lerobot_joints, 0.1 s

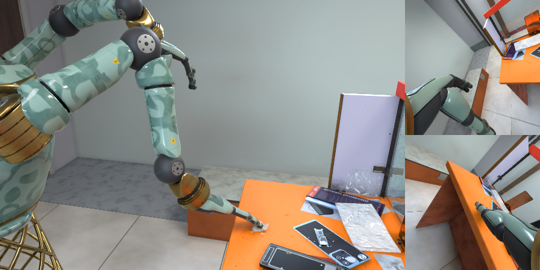R joints 122 -4 -18 124 -10 38 29, 387 -265 650, 0 0 -100, 94 -34 0, 26, tips 47 87 62, 22 121 81, 3 130 84. L joints 132 -2 81 73 97 82 -106, 423 -55 926, 0 0 -100, -100 0 0, 81, tips 13 10 103, 18 -89 104, 3 -89 105. Torso joints 491. Camera 36 -700 1070, 55 77 -33, 81 -59 -1
{"right_j1.pos": 121.6, "right_j2.pos": -4.0, "right_j3.pos": -18.2, "right_j4.pos": 124.3, "right_j5.pos": -9.6, "right_j6.pos": 37.8, "right_j7.pos": 28.8, "right_grip.pos": 32, "right_thumb_x.pos": 46.7, "right_thumb_y.pos": 87.3, "right_thumb_z.pos": 62.4, "right_index_x.pos": 22.4, "right_index_y.pos": 121.4, "right_index_z.pos": 80.6, "right_middle_x.pos": 3.4, "right_middle_y.pos": 129.5, "right_middle_z.pos": 84.4, "left_j1.pos": 131.5, "left_j2.pos": -2.2, "left_j3.pos": 80.7, "left_j4.pos": 72.9, "left_j5.pos": 97.0, "left_j6.pos": 82.3, "left_j7.pos": -105.8, "left_grip.pos": 100, "left_thumb_x.pos": 12.7, "left_thumb_y.pos": 10.3, "left_thumb_z.pos": 103.3, "left_index_x.pos": 17.8, "left_index_y.pos": -89.0, "left_index_z.pos": 104.3, "left_middle_x.pos": 3.5, "left_middle_y.pos": -89.5, "left_middle_z.pos": 105.3, "t1.pos": 491.1}

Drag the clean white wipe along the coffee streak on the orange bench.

{"right_j1.pos": 121.6, "right_j2.pos": -3.7, "right_j3.pos": -18.2, "right_j4.pos": 124.4, "right_j5.pos": -9.8, "right_j6.pos": 37.8, "right_j7.pos": 28.7, "right_grip.pos": 31, "right_thumb_x.pos": 46.8, "right_thumb_y.pos": 87.7, "right_thumb_z.pos": 62.7, "right_index_x.pos": 22.5, "right_index_y.pos": 122.0, "right_index_z.pos": 80.4, "right_middle_x.pos": 4.3, "right_middle_y.pos": 127.6, "right_middle_z.pos": 87.3, "left_j1.pos": 131.6, "left_j2.pos": -2.2, "left_j3.pos": 80.7, "left_j4.pos": 72.9, "left_j5.pos": 97.0, "left_j6.pos": 82.3, "left_j7.pos": -105.8, "left_grip.pos": 100, "left_thumb_x.pos": 12.7, "left_thumb_y.pos": 10.3, "left_thumb_z.pos": 103.3, "left_index_x.pos": 17.8, "left_index_y.pos": -89.0, "left_index_z.pos": 104.3, "left_middle_x.pos": 3.5, "left_middle_y.pos": -89.5, "left_middle_z.pos": 105.3, "t1.pos": 491.1}
